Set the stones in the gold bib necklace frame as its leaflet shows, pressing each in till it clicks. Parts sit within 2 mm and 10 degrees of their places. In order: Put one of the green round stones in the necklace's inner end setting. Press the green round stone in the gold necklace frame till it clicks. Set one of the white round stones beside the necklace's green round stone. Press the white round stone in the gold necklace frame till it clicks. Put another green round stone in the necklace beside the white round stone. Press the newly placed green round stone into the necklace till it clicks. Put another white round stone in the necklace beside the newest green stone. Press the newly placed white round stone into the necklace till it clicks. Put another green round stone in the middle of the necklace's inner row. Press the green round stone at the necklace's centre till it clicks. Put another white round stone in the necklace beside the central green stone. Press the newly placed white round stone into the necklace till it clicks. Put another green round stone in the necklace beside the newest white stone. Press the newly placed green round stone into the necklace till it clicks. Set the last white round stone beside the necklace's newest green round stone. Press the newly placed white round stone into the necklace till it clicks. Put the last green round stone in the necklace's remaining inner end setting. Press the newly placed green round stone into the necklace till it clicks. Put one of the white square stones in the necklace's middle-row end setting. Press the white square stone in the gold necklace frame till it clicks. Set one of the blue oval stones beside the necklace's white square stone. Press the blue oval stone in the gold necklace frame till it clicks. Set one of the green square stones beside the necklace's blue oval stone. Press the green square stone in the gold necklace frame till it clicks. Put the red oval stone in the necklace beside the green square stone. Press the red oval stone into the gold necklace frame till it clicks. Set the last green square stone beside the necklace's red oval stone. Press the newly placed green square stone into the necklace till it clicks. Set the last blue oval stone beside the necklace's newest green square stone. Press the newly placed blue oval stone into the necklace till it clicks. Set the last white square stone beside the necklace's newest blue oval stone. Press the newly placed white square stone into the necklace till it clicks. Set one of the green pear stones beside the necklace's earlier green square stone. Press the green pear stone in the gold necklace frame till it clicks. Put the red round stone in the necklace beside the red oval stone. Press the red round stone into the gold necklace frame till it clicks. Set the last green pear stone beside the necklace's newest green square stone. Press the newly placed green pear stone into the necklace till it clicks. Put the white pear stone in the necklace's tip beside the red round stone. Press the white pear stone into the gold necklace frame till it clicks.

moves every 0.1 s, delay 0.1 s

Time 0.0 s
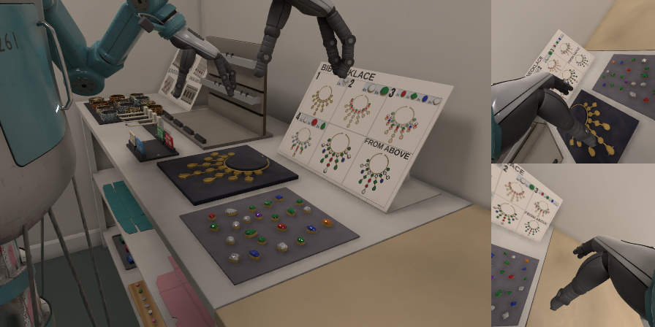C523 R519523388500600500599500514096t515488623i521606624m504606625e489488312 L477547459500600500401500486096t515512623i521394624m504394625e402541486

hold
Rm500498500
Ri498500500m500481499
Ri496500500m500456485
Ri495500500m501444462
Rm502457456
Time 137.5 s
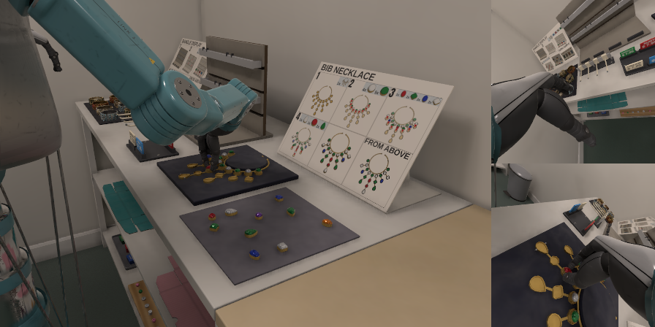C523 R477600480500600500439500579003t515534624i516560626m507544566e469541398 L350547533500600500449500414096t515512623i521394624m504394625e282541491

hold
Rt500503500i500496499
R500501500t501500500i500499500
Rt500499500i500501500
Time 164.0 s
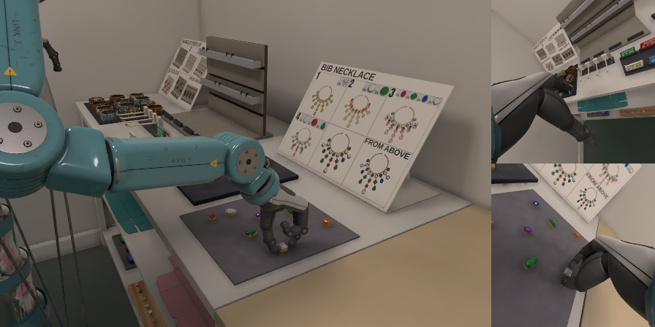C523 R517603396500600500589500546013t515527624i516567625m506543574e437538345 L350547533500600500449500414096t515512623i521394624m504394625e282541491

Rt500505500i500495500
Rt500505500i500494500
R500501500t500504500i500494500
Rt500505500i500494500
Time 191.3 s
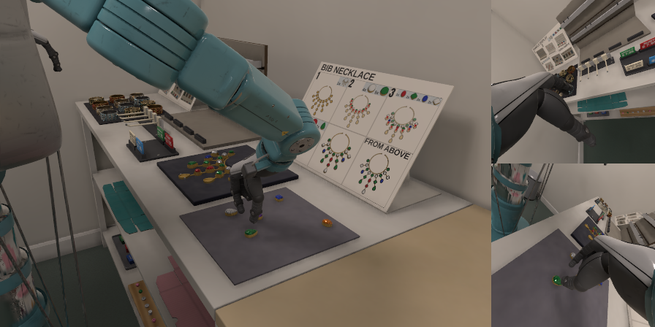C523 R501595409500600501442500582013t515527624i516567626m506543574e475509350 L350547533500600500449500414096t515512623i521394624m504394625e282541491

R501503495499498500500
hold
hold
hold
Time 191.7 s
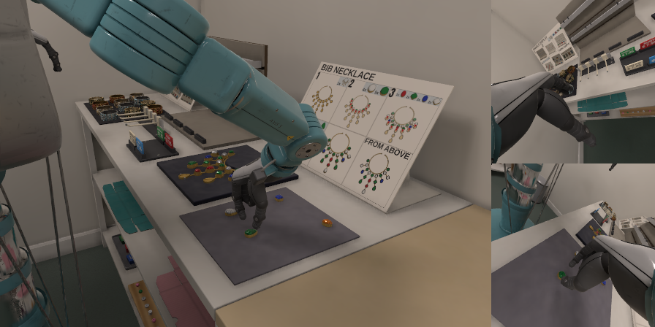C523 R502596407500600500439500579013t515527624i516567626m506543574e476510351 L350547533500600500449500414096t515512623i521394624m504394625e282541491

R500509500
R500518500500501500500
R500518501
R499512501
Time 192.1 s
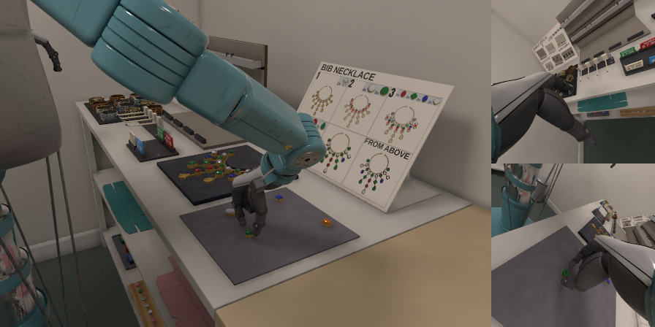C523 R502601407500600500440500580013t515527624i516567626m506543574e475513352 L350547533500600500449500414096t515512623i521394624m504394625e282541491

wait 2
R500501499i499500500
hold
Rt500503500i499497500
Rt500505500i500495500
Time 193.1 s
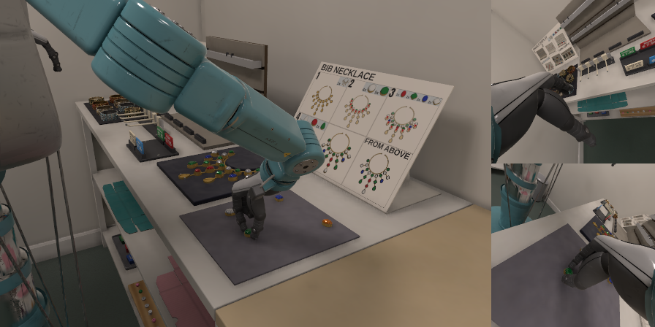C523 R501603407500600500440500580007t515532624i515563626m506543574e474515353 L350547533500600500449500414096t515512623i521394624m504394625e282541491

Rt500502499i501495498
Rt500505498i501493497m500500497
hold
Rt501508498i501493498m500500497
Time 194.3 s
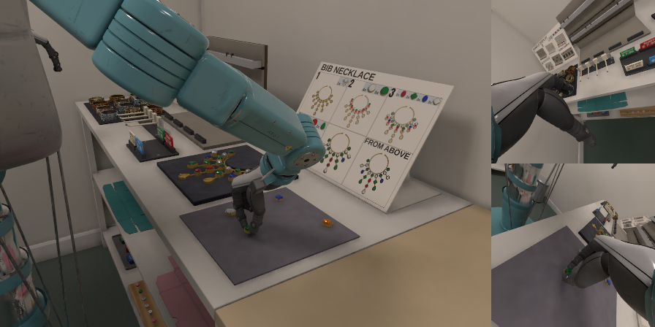C523 R501600408500600500439500579005t515532625i516560626m507544567e475513352 L350547533500600500449500414096t515512623i521394624m504394625e282541491

R482483539500498500500e510492509
R480488545500497500500e510500515
R479493547
R479495547501498501500
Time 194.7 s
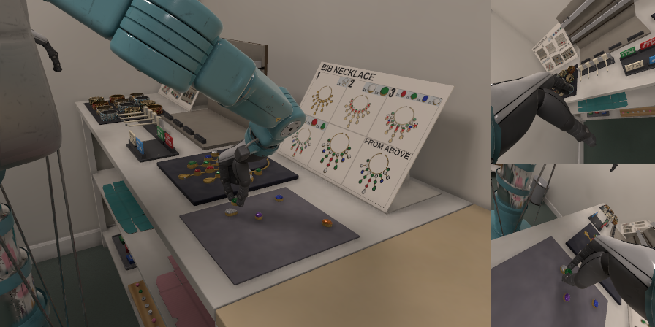C523 R494593425500600499436501577005t515532625i516560626m507544567e479510355 L350547533500600500449500414096t515512623i521394624m504394625e282541491

R479497547501498501500
R478499547501498500500
R478501548500497500500
R479503547500497500500
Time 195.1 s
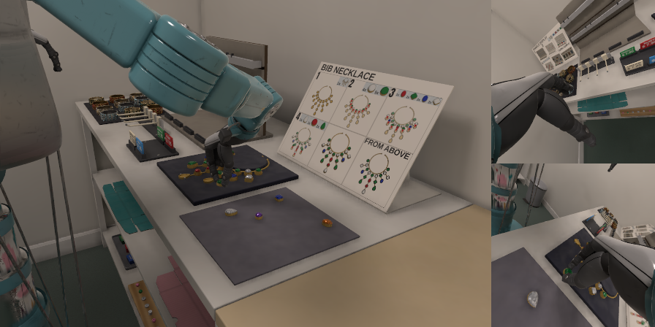C523 R485593445500600500434500575005t515532625i516560626m507544567e480520365 L350547533500600500449500414096t515512623i521394624m504394625e282541491

R481505543
R483508537501498500500
R488510524
R494510512500498500500
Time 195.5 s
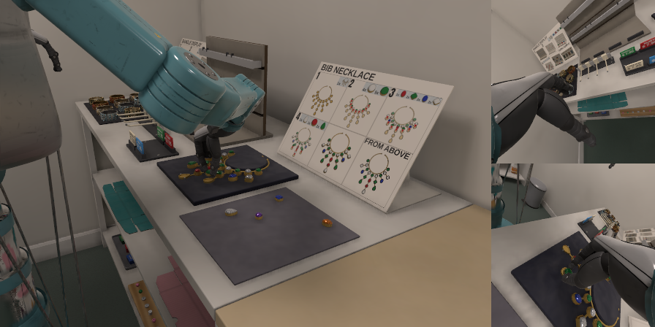C523 R477595463499600500431500572004t515532625i516560626m507544567e478530380 L350547533500600500449500414096t515512623i521394624m504394625e282541491

R498507504
R500503501
hold
hold
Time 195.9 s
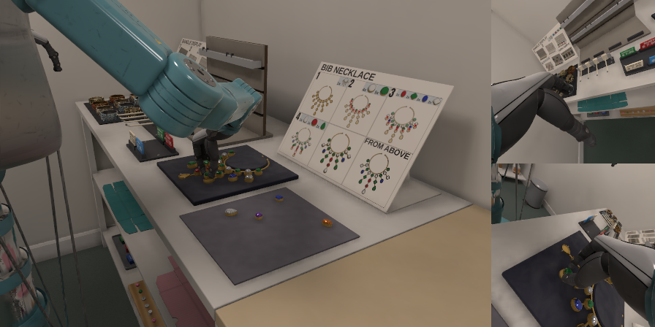C523 R476598464499600500430500571004t515532625i516560626m507544567e477533384 L350547533500600500449500414096t515512623i521394624m504394625e282541491

hold
R500503500501502500500
R500506500501504500500
R500506500500503500500
R500505500
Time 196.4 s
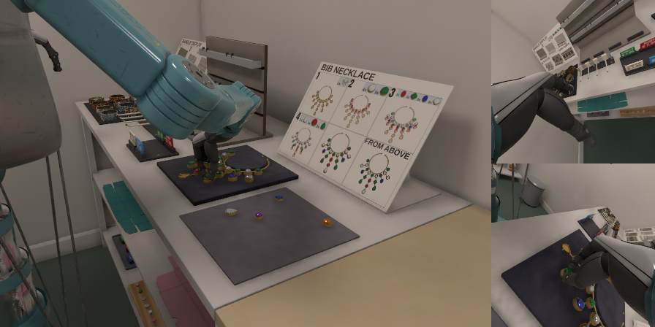C523 R476599464499600500432499574004t515532625i516560626m507544567e476533383 L350547533500600500449500414096t515512623i521394624m504394625e282541491

hold
hold
hold
Rt501504499i500497499
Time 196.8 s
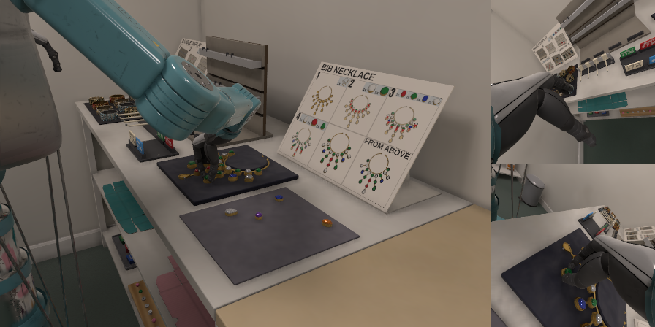C523 R476600464500600500433500574004t515532625i516560626m507544567e476533383 L350547533500600500449500414096t515512623i521394624m504394625e282541491

R500501500t500499500i500499500
Ri500501500
R500501500t500498500i500502500
Rt500498500i500502500
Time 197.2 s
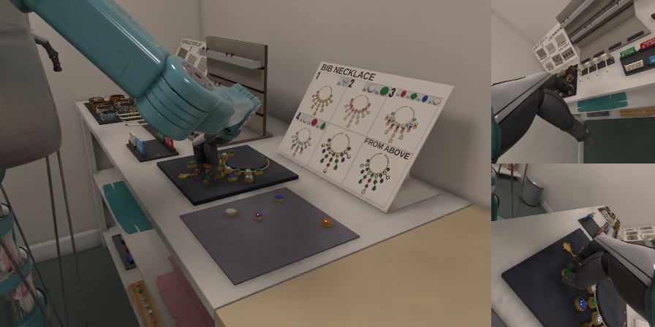C523 R476600464500600500433500574006t515531625i516561626m507544567e476534383 L350547533500600500449500414096t515512623i521394624m504394625e282541491

R500499500t500497500i500503500
R500495500t500495500i500506500m500500502
R500492500t500497499i500505499m500500505
R498491503i499503499m500500505
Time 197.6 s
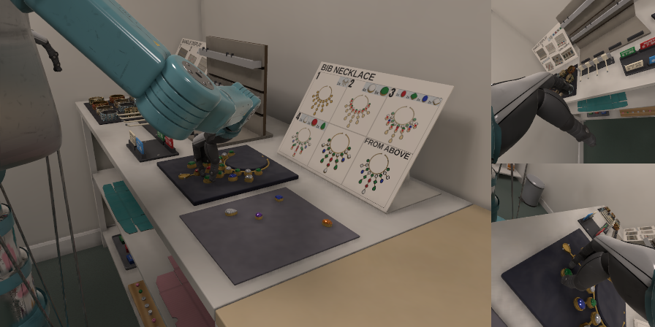C523 R476599464500600500433500574012t515527625i516566626m507544568e476533383 L350547533500600500449500414096t515512623i521394624m504394625e282541491

R495491507m500500505
R493493510m500500502
R492498510i500499500m500500502
R495502507
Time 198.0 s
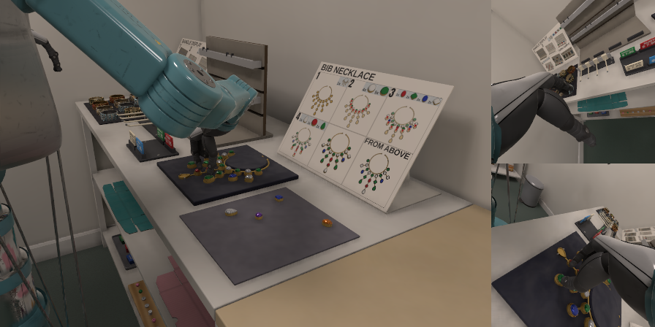C523 R474596467500600500433500574014t515527624i515568625m507543573e476533384 L350547533500600500449500414096t515512623i521394624m504394625e282541491

R499505502
R500506500
R500507500
R500505500
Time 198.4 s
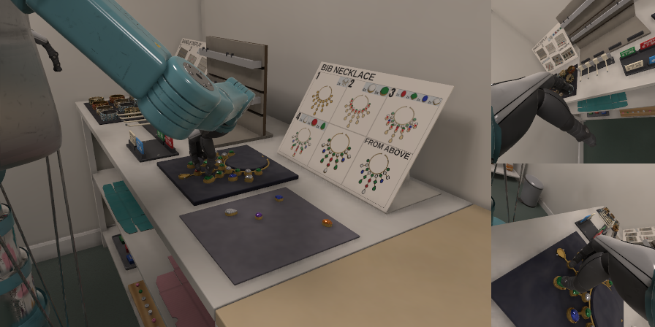C523 R473598468499600500433500574014t516526624i515567625m507543574e476534386 L350547533500600500449500414096t515512623i521394624m504394625e282541491

R500505500
R500505500500500500500
Rt499501501
Rt498501501
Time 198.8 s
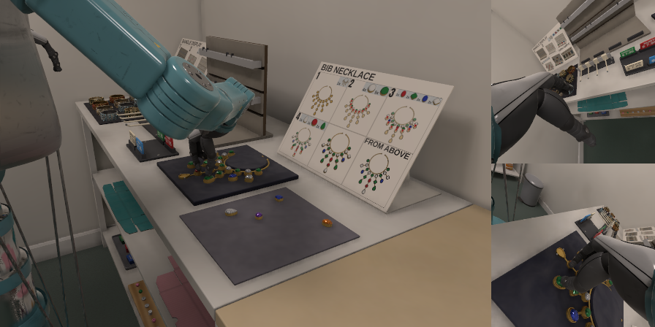C523 R474598469500600500433500574014t516526624i515567625m507543574e476534386 L350547533500600500449500414096t515512623i521394624m504394625e282541491

hold
R499504499
R499499499500501500500
R501492497500502501500t498501500
R507485486501506501500t499500500
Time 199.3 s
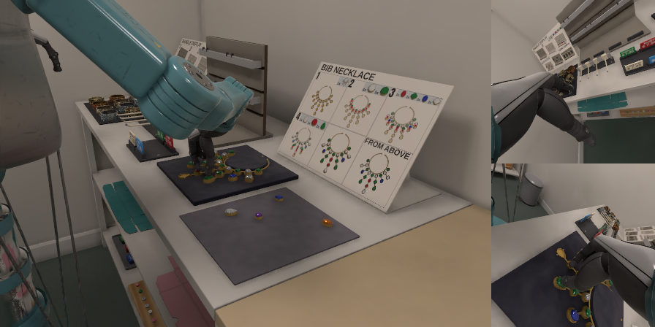C523 R473597468500600499433501575013t515527625i515567625m507543574e476534386 L350547533500600500449500414096t515512623i521394624m504394625e282541491

R513482472501509500500t500499500
R517487460500510500500t501499500
R520494454500510500500
R521500452500510500500
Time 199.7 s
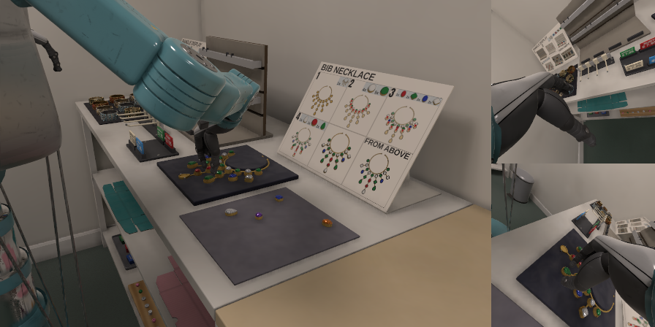C523 R479591455500600500444500583013t515527625i515567625m507543574e478527373 L350547533500600500449500414096t515512623i521394624m504394625e282541491

R521504452500510500500
R521507454500510500500
R520510458500510500500
R515511467500510500500
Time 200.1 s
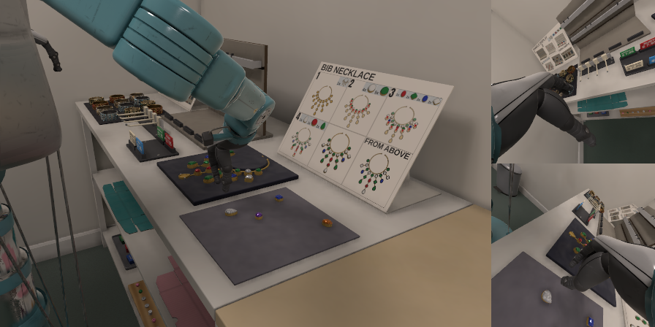C523 R488593436500600500457500590014t515527625i515567625m507543574e479513357 L350547533500600500449500414096t515512623i521394624m504394625e282541491

R509511477499510500500
R504507489
R502503496500502500500
hold
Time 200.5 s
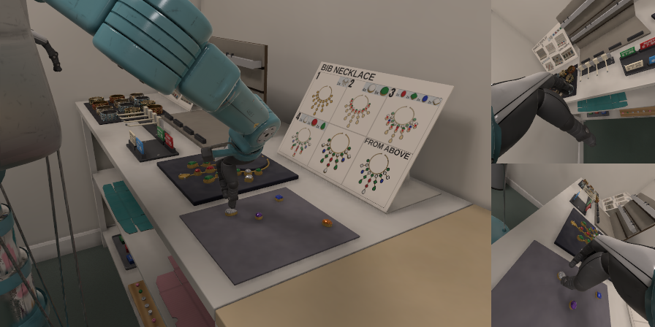C523 R491596427500600500467500594014t515526625i515567625m507543574e476510352 L350547533500600500449500414096t515512623i521394624m504394625e282541491

hold
hold
R500509500500503500500
R501518501500505500500e497511503
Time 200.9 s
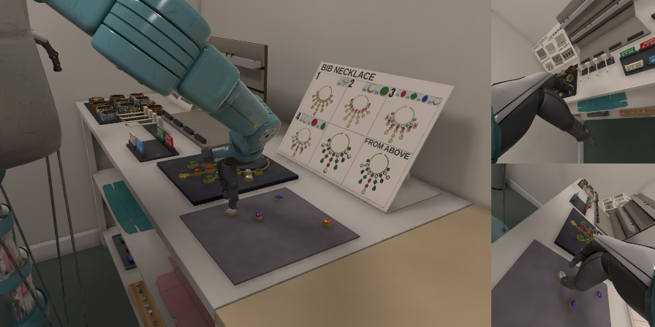C523 R491597427500600500467500594014t515526625i515567625m507543574e476510351 L350547533500600500449500414096t515512623i521394624m504394625e282541491

R501517501
R500511501500501500500
R499506500
hold
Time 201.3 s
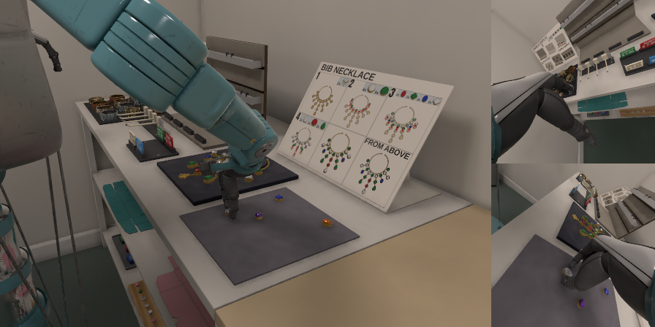C523 R491603428500600500471500596014t515526625i515567625m507543574e475515353 L350547533500600500449500414096t515512623i521394624m504394625e282541491

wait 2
Rt500506500i500495500
hold
Ri500495500
Rt500507499i500495500
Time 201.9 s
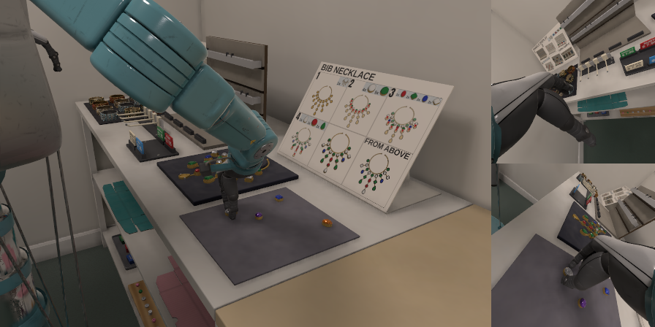C523 R491603427500600500471500596009t515529625i515564625m507543574e475515353 L350547533500600500449500414096t515512623i521394624m504394625e282541491

Ri500495500
Rt500502499i500498499
Rt501505498i501495498m500500499
Rt501506498m500500497
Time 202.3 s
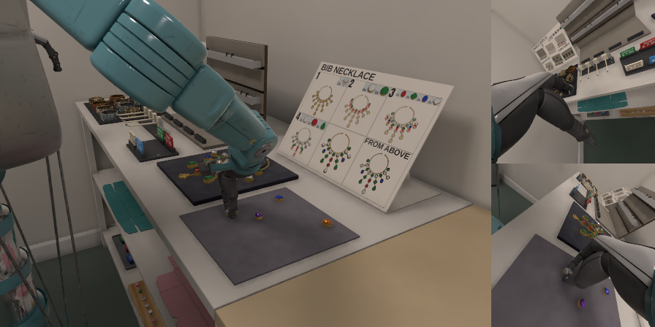C523 R491603427500600500471500596005t515532625i515561626m507543574e474515353 L350547533500600500449500414096t515512623i521394624m504394625e282541491

hold
Rm500500497
Rm500500497
hold
Rm500500497
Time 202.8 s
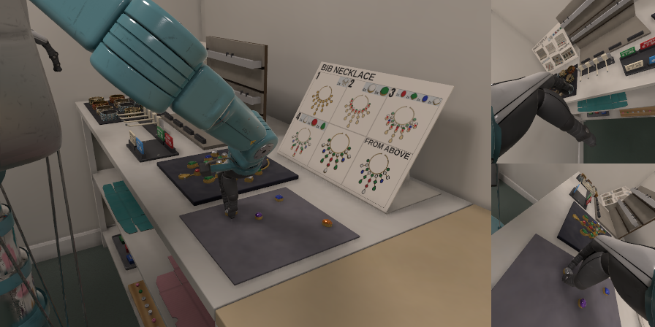C523 R491603427500600500471500596005t515532624i516561625m507544570e474515353 L350547533500600500449500414096t515512623i521394624m504394625e282541491

R500497500
R500490500500499500500
R495483507500496500500
R487479519500492500500
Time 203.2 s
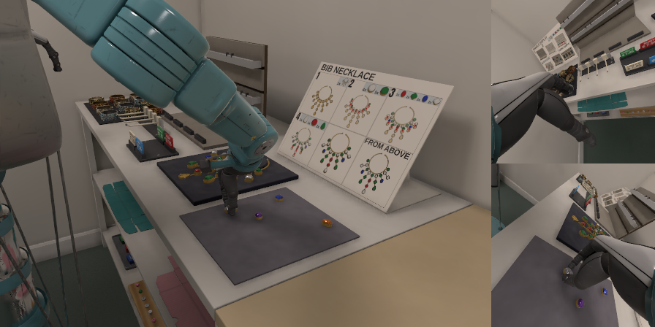C523 R491600428500600500470500595005t515532624i516561625m507544567e475514352 L350547533500600500449500414096t515512623i521394624m504394625e282541491

R478480530500489500500
R472485539500489500500
R468490543500489500500
R467494544500489500500
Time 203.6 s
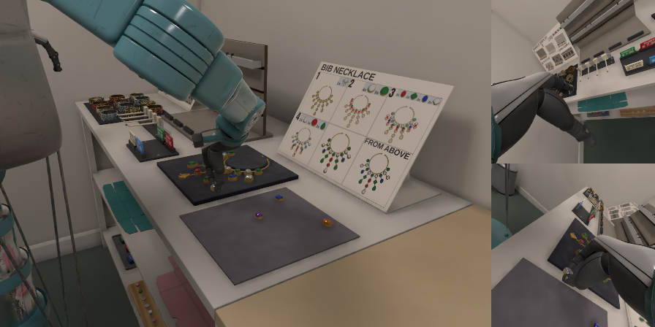C523 R481593441500600500456500590005t515532624i516561625m507544567e479513357 L350547533500600500449500414096t515512623i521394624m504394625e282541491

R466497544500489500500
R466501545500489500500
R469504542501488501500
R472507537501488501500
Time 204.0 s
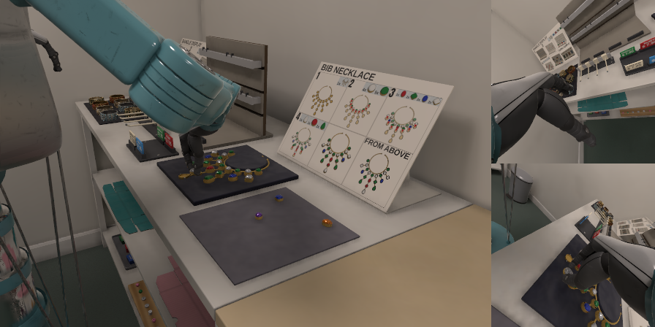C523 R467593460500600499442501581005t515532624i516561625m507544567e477527371 L350547533500600500449500414096t515512623i521394624m504394625e282541491

R479509527500490500500
R488510515500492500500
R496509506500494500500
R499506502
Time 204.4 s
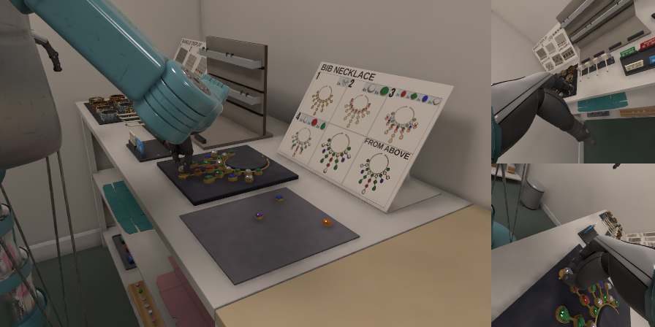C523 R460597470500600500431500572005t515532624i516561625m507544567e474535385 L350547533500600500449500414096t515512623i521394624m504394625e282541491

hold
hold
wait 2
R501503500501502500500
R501506500500503500500
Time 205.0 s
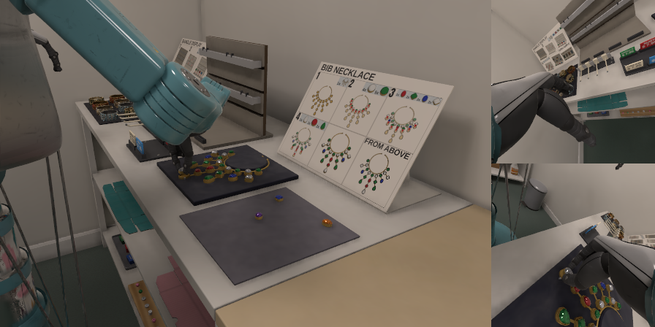C523 R460598470500600500430500571005t515532624i516561625m507544567e474536386 L350547533500600500449500414096t515512623i521394624m504394625e282541491

R500506499500502500500
R500505500
R500503500
hold
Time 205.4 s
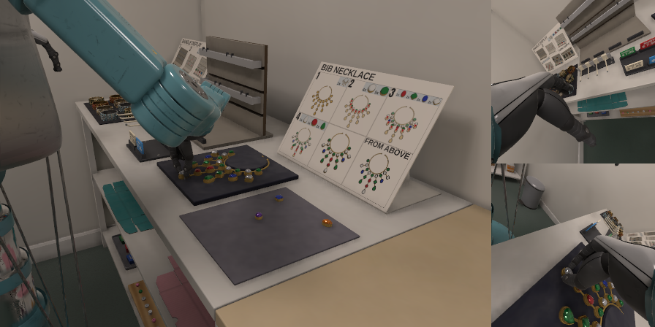C523 R460600470500600500432500573005t515532624i516561625m507544567e473537386 L350547533500600500449500414096t515512623i521394624m504394625e282541491

hold
R500502500t500503499i500498499
Rt500501500i500499500
Rt500499500i500501500
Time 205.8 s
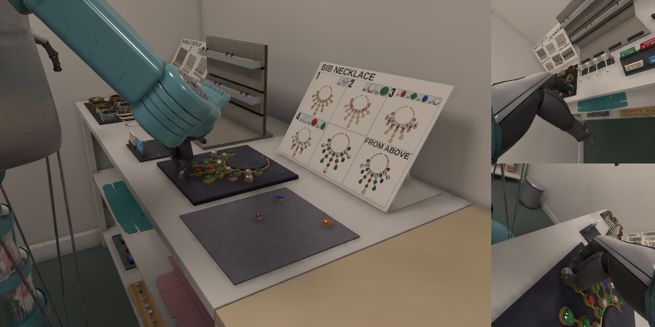C523 R460600470500600500432500573005t515531624i516560625m507544567e473537386 L350547533500600500449500414096t515512623i521394624m504394625e282541491

Rt500499500i500502500
Rt501498500i500504500
R500500499t501498500i500505501
R500497499t500497500i499505501
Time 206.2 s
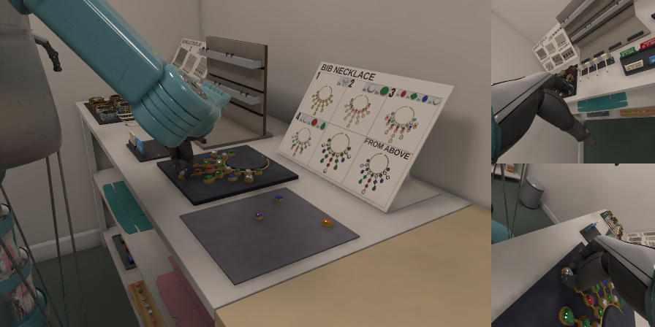C523 R460600470500600500432500573008t515529624i516562625m507544567e473537386 L350547533500600500449500414096t515512623i521394624m504394625e282541491

R500493500m500500501
R498491504m500500502
R495491507i500501500m500501504
R492494509
